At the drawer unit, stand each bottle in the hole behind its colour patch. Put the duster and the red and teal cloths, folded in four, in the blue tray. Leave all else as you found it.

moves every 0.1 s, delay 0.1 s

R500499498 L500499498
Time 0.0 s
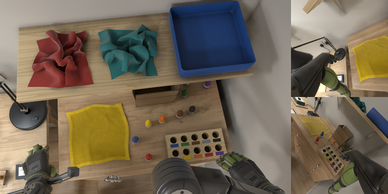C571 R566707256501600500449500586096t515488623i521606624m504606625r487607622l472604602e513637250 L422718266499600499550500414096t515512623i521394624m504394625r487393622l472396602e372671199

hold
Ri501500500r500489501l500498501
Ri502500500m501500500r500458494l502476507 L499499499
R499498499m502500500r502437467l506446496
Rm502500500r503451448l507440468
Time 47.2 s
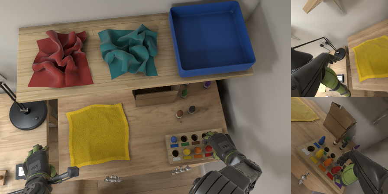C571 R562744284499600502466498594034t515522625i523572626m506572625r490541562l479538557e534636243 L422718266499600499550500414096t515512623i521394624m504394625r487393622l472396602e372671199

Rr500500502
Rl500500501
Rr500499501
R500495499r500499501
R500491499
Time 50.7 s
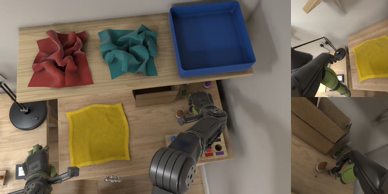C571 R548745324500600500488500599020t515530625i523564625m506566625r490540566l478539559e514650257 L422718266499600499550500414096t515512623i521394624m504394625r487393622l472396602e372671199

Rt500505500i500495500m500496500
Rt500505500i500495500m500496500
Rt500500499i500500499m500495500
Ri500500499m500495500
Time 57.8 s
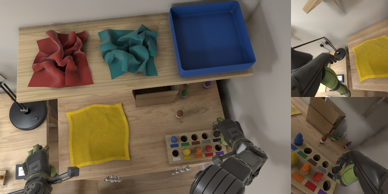C571 R571744297498600506478493597034t515522625i524571625m506571625r490540563l479539557e536643246 L422718266499600499550500414096t515512623i521394624m504394625r487393622l472396602e372671199

Rr500500502
hold
Rr500500501l501500501
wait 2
R500495499
R500491499
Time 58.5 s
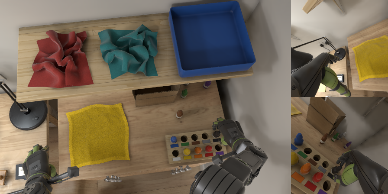C571 R571744297498600506478494597034t515522624i524571625m506571625r490540566l479539559e536643246 L422718266499600499550500414096t515512623i521394624m504394625r487393622l472396602e372671199

R499485499
R499480498
R495478501500501500500
R490480504500504500500
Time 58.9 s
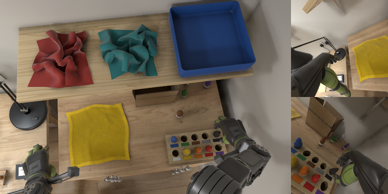C571 R571737297498600506478493597034t515522624i524571625m506571625r490540566l479539559e534640246 L422718266499600499550500414096t515512623i521394624m504394625r487393622l472396602e372671199

R484486508499508500500
R478494512499511500500
R476498514499512500500e477495504
R475499515499512500500e476496504
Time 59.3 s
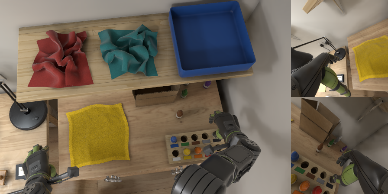C571 R563733302499600506491494599034t515522624i524571625m506571625r490540566l479539559e524635246 L422718266499600499550500414096t515512623i521394624m504394625r487393622l472396602e372671199

R475499514499512500500e474499504
R474499514499512500500e472500504
R474498514499512500500e472501505
R475498515499512500500e473502504
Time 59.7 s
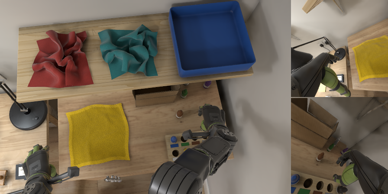C571 R552733309500600504510496599034t515522624i524571625m506571625r490540566l479539559e513634247 L422718266499600499550500414096t515512623i521394624m504394625r487393622l472396602e372671199

R475499515498512500500e474504504
R475499515499513500500e474505503
R476499514499512500500e470508504
R478502512499512500500e466515507
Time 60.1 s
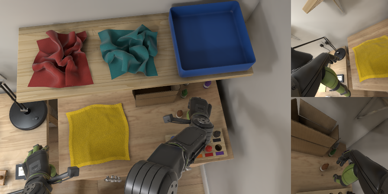C571 R541734316500600502528498596034t515522624i524571625m506571625r490540566l479539559e501635249 L422718266499600499550500414096t515512623i521394624m504394625r487393622l472396602e372671199

R483509509499509500500e475517508
R489517505
R496521502500501500500e494519511
R500519500e489522511
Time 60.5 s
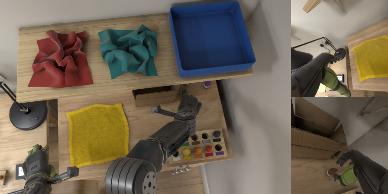C571 R535739320500600500538500593034t515522624i524571625m506571625r490540566l479539559e491641252 L422718266499600499550499414096t515512623i521394624m504394625r487393622l472396602e372671199

R500514499e490518508
R499508498
R499503498
hold
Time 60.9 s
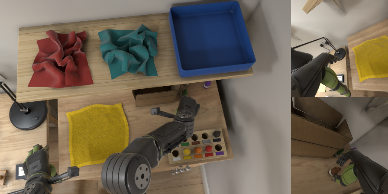C571 R535745320500600500538500593034t515522624i524571625m506571625r490540566l479539559e488648255 L422718266499600499550500414096t515512623i521394624m504394625r487393622l472396602e372671199

hold
R501499498t500504500i500496500m500496500
R501499497t500506500i500495500m500495500
Ri500495500m500495500
Rt500505500i500495500m500495500
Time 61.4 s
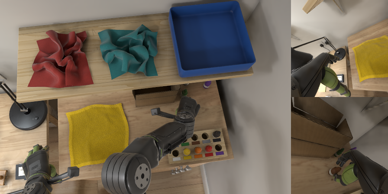C571 R535746320500600500538500593027t515525625i524568625m506568625r490540566l479539559e488649255 L422718266499600499550500414096t515512623i521394624m504394625r487393622l472396602e372671199

Rt500505500i500495500m500495500
Ri500494500m500495500
Rt500504500i500494500m500495500
Rt500505500i500494500m500495500
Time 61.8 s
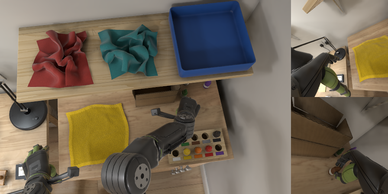C571 R535746320500600500538500593015t515531625i524561626m506562625r490540566l479539559e488648255 L422718266499600499550500414096t515512623i521394624m504394625r487393622l472396602e372671199

Rt499500500i500498500m500495500
Rm500495500
Rt500506499i499496499m500499499
Rt501513497i499494498m500498498r500500498l500500498
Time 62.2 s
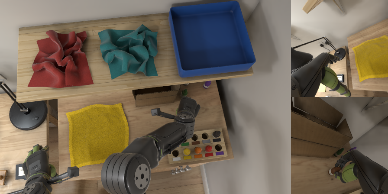C571 R535745320500600500538500593012t515531625i524558626m506557626r490540566l479539559e488648255 L422718266499600499550500414096t515512623i521394624m504394625r487393622l472396602e372671199

Rt502515496i499493498m500497498r500500497
Rt502513496m500495498r500500497l501500497
Rr500500497
Rm500494497r500500497l501500498
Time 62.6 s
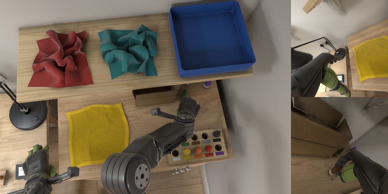C571 R535745320500600500538500593009t515534625i525558626m506558626r490540563l479539557e488648255 L422718266499600499550500414096t515512623i521394624m504394625r487393622l472396602e372671199

Ri498492497r500500497l500500498
Rr500500497l500500498
R499498498t502513496l500500498
R499495498r500501497l500501498
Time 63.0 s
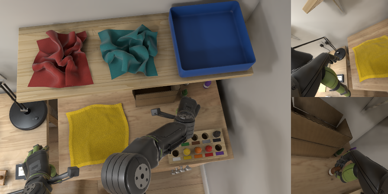C571 R535745320500600500538500593009t515533625i525557626m507557625r490540559l479539554e488648255 L422718266499600499550500414096t515512623i521394624m504394625r487393622l472396602e372671199

R500490499l500501498
R500483499m499494497
R501478498t502514496i498491497r500501499l500501499
R504476494e504484492
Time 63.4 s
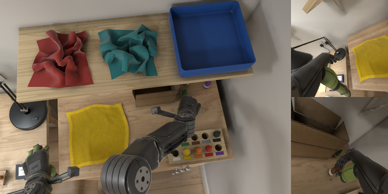C571 R535741320500600500538500593008t515534625i525557626m506557625r490541557l479540552e488646254 L422718266499600499550499414096t515512623i521394624m504394625r487393622l472396602e372671199

R509478490e507484492
R515486484500499500500i497491497r499501499l500501499e511488494
R518494479500497500500t502515495
R515497478501493500500i497490496r499501499
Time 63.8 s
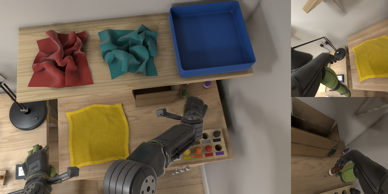C571 R540734315500600500537500593008t515534625i525558626m506557625r490542556l478542551e491639250 L422718266499600499550499414096t515512623i521394624m504394625r487393622l472396602e372671199

R510498479501489500500r500501500
R507498480501487500500
R507498480501488500500
R507498480502488500500
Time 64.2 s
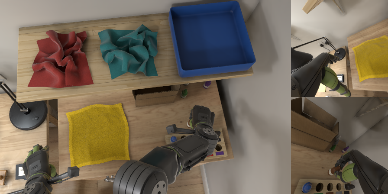C571 R545733307500600502521498598008t515534624i524558626m506557625r490543556l478542551e496636249 L422718266499600499550500414096t515512623i521394624m504394625r487393622l472396602e372671199

R507499479501488500500
R507499480501488500500e518496498
R506498483501489500500
R505499485501492500500
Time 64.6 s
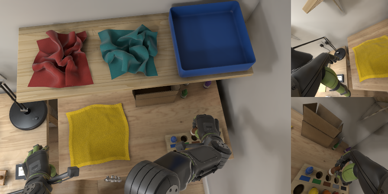C571 R548733299500600504504496600008t515534624i524558626m506557625r490543556l478542551e502634248 L422718266499600499550499414096t515512623i521394624m504394625r487393622l472396602e372671199

R503500489500494500500
R502503493500496501500
R500504497
R499503499500500500500
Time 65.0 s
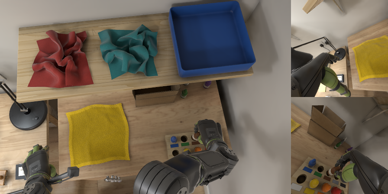C571 R550734295499600504495496600008t515534624i524558626m506557625r490543556l478542551e506634248 L422718266499600499550500414096t515512623i521394624m504394625r487393622l472396602e372671199

hold
R500498498
R500498498
hold
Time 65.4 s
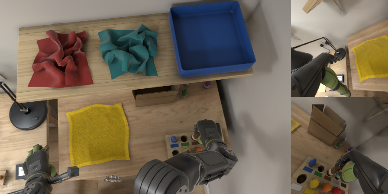C571 R550735295499600504496496600008t515534624i524558626m506557625r490543556l478542551e506635248 L422718266499600499550500414096t515512623i521394624m504394625r487393622l472396602e372671199

hold
R499500499501500499500
R499501498
R499502498502500498500
R499502498502500498500
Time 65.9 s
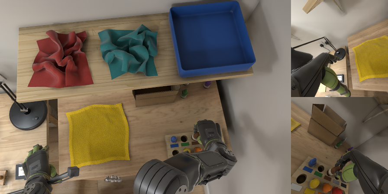C571 R550736295500600505496495600008t515534624i524558626m506557625r490543556l478542551e506635249 L422718266499600499550500414096t515512623i521394624m504394625r487393622l472396602e372671199

R499502498i497489496m500496499
R499503498
R499504499
R500504499
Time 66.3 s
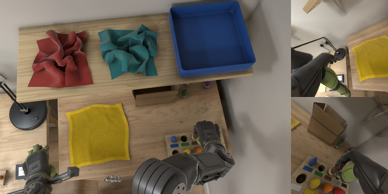C571 R549737295502600506495494600008t515534624i524558626m506557625r490543556l478542551e505636250 L422718266499600499550500414096t515512623i521394624m504394625r487393622l472396602e372671199

R500504499
R499498498
hold
hold
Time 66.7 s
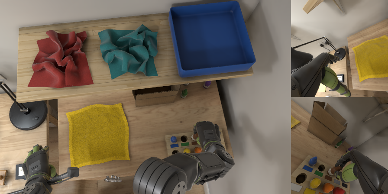C571 R549738295502600506496494600008t515534624i524558626m506557625r490543556l478542551e506637250 L422718266499600499550500414096t515512623i521394624m504394625r487393622l472396602e372671199

hold
hold
hold
R500498499501500499500
hold
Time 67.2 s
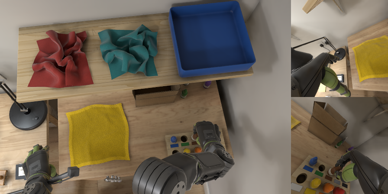C571 R549738295502600506495494600008t515534624i524558626m506557625r490543556l478542551e505637250 L422718266499600499550500414096t515512623i521394624m504394625r487393622l472396602e372671199

R500497498502500498500
hold
R499498498501500499500
R499501499
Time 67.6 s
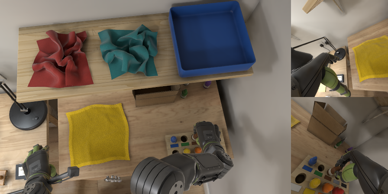C571 R550738295504600508495492600008t515534624i524558626m506557625r490543556l478542551e504637250 L422718266499600499550500414096t515512623i521394624m504394625r487393622l472396602e372671199

R499503499
R500504499
R500504499
R500504499
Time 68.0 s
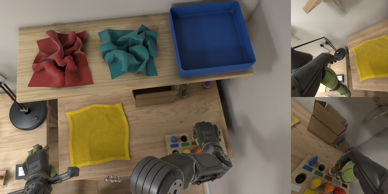C571 R549739295504600509495492600008t515534624i524558626m506557625r490543556l478542551e504638251 L422718266499600499550500414096t515512623i521394624m504394625r487393622l472396602e372671199

R500504498
R500504498
R499504499
R499503499
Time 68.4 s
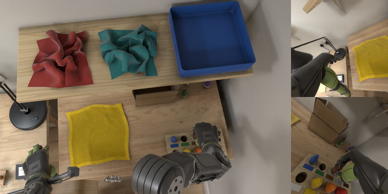C571 R550742295504600509495492600008t515534624i524558626m506557625r490543556l478542551e505640252 L422718266499600499550500414096t515512623i521394624m504394625r487393622l472396602e372671199

R500504498
R500504498
R500503499
hold
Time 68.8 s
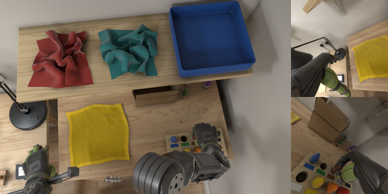C571 R550744295504600509495492600008t515534624i524558626m506557625r490543556l478542551e505642253 L422718266499600499550500414096t515512623i521394624m504394625r487393622l472396602e372671199

R500498499
hold
R500499499
hold
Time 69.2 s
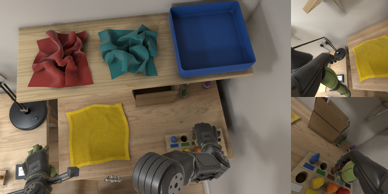C571 R550744295504600509495492600008t515534624i524558626m506557625r490543556l478542551e505642254 L422718266499600499550500414096t515512623i521394624m504394625r487393622l472396602e372671199

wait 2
Rt502513496i498489496
Rt501506498i499495498m500498499
Rt500499500i500501500m500501500
Rt500498500i500503500m500503500
Rt500496500i500504500m500505500
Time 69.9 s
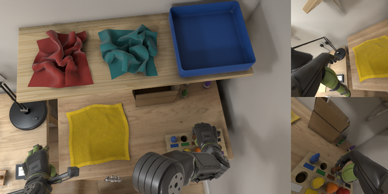C571 R550744295504600509495492600010t515533624i524559626m506557625r490543556l478542551e505642254 L422718266499600499550500414096t515512623i521394624m504394625r487393622l472396602e372671199

Rt500489500i500511500m500512500r500499502l500499501
R499498498t500492500r500499504l501498505
Ri500506499m501506500r500497505l500498504
Rt501500500i500501499r500498506l501498505
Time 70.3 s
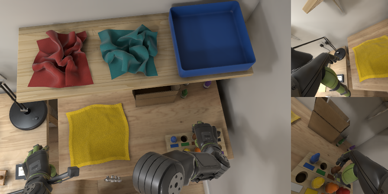C571 R550744295504600509495492600029t514524625i524569626m506568625r490542558l478541552e505642254 L422718266499600499550500414096t515512623i521394624m504394625r487393622l472396602e372671199

Rr500500504l501499504
Rr500501503l501500504
Rr500500502l500500502
hold
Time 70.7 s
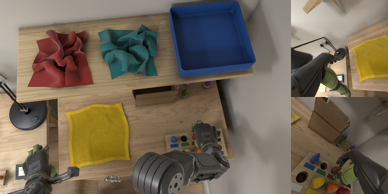C571 R549744295504600509495492600030t515524625i524570625m507569625r490541564l479539559e505642254 L422718266499600499550500414096t515512623i521394624m504394625r487393622l472396602e372671199

Rr500499501
Rr500500501
hold
R500497499
R500494499
R500489499
R499486499
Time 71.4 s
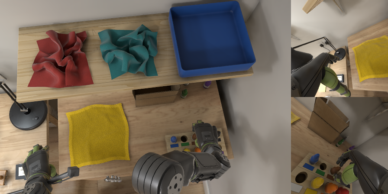C571 R550743295504600509495491600030t515524625i524570625m507569625r490540566l478539559e505641253 L422718266499600499550500414096t515512623i521394624m504394625r487393622l472396602e372671199

R498484500500499500500
R498483501499498501500
R498484502497497501500
R496488503495496502500
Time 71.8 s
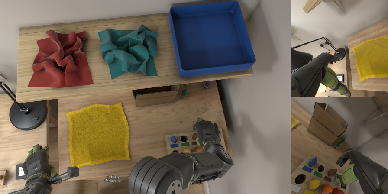C571 R549736296503600508493493600030t515524625i524570625m507569625r490540566l478539559e504637251 L422718266499600499550500414096t515512623i521394624m504394625r487393622l472396602e372671199

R496491503496496502500e504495496
R497493503497497502500
R498494501497498501500
R499495500498498500500
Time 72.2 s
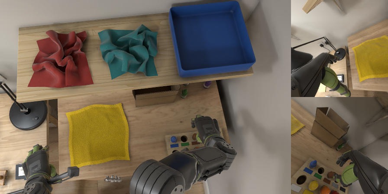C571 R548733297500600502489499599030t515524625i524570625m507569625r490540566l478539559e504635249 L422718266499600499550500414096t515512623i521394624m504394625r487393622l472396602e372671199

hold
R499499499
hold
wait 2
B505496500
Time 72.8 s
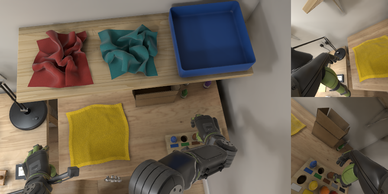C571 R547733298501600500487500599030t515524625i524570625m507569625r490540566l478539559e504635249 L422718266499600499550500414096t515512623i521394624m504394625r487393622l472396602e372671199

B515487500
B525477500
B530472500
B527475499
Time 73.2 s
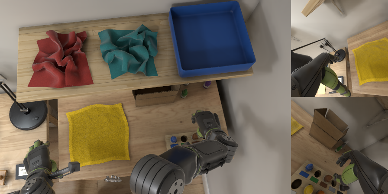C571 R548732303501600501487499599030t515524625i524570625m507569625r490540566l478539559e505635256 L423717272499600500550500414096t515512623i521394624m504394625r487393622l472396602e374671207

B518484499
hold
hold
hold
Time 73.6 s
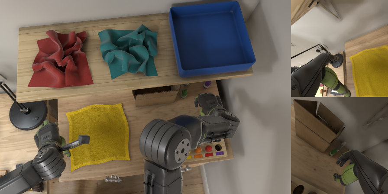C571 R552734318501600499487501599030t515524625i524570625m507569625r490540566l478539559e508634267 L427719286499600498550499414096t515512623i521394624m504394625r487393622l472396602e375671217

hold
R502504506499500501500
hold
R500500500
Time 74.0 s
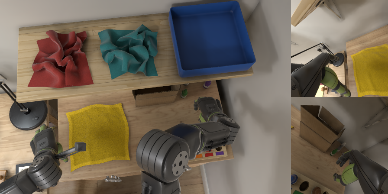C571 R551732315500600500487500599030t515524625i524570625m507569625r490540566l478539559e508635266 L426718283499600499550500414096t515512623i521394624m504394625r487393622l472396602e376671217

hold
hold
hold
hold
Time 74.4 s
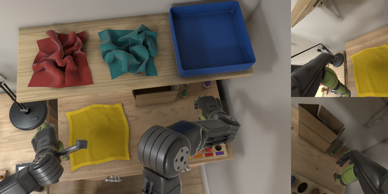C571 R551733315500600500487500599030t515524625i524570625m507569625r490540566l478539559e508635266 L426718284499600499550500414096t515512623i521394624m504394625r487393622l472396602e375671217

hold
Re499504499 Le502503501
Re498505497 Le502504500
R499497498e497506496 Le502505500
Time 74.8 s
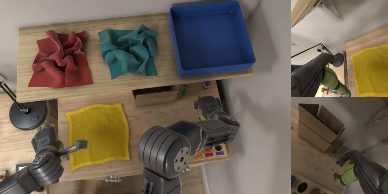C571 R551733315500600500487500599030t515524625i524570625m507569625r490540566l478539559e508635266 L426718284499600499550500414096t515512623i521394624m504394625r487393622l472396602e376671217

Re496507496 Le502505500
Re496509495 Le503507500
R500498499e496510494 L500498499e503508500
Re495512494 Le504509500
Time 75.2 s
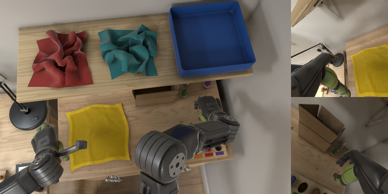C571 R551733315500600500487500599030t515524625i524570625m507569625r490540566l478539559e506638264 L426718284499600499550500414096t515512623i521394624m504394625r487393622l472396602e376674217

Re494513494 Le504509499
Re494514493 Le504510499
Re495514493 L499498498e504510499
Re495515494 Le504510499
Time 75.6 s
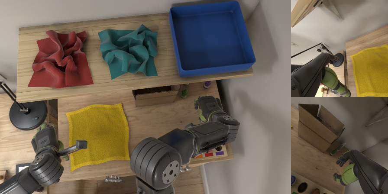C571 R551733315500600500487500599030t515524625i524570625m507569625r490540566l478539559e504643261 L426718284499600499550500414096t515512623i521394624m504394625r487393622l472396602e377678216

Re495515494 Le505510499
Re495516494 Le505510499
Re496516494 Le505511499
Re496516495 Le505510499
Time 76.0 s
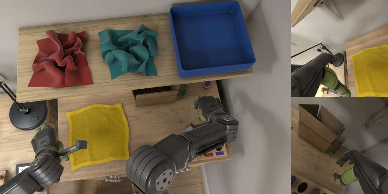C571 R551733315500600500487500599030t515524625i524570625m507569625r490540566l478539559e501650258 L426718284499600499550500414096t515512623i521394624m504394625r487393622l472396602e379682215

R500499499e497516495 L500499498e506510499
Re497517495 Le506510499
Re497516495 Le506510499
Re498513496 Le505508499
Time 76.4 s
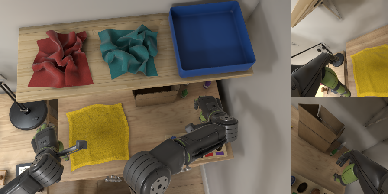C571 R551733315500600500487500599030t515524625i524570625m507569625r490540566l478539559e499656255 L426718284499600499550500414096t515512623i521394624m504394625r487393622l472396602e381687215

Re499511497 L499500499e504507499
Re500509498 Le504506500
R500500498 L500500498
Re500505500 Le503503500
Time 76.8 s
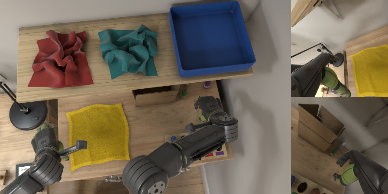C571 R551733315500600500487500599030t515524625i524570625m507569625r490540566l478539559e498661253 L426718284499600499550500414096t515512623i521394624m504394625r487393622l472396602e382690214

hold
hold
hold
hold
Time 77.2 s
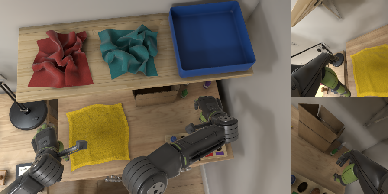C571 R551733315500600500487500599030t515524625i524570625m507569625r490540566l478539559e498662253 L426718284499600499550500414096t515512623i521394624m504394625r487393622l472396602e383691214

R499500502t500499500i500501500m500501500
R499501505
R499502508m500501500
R499503511t500499500
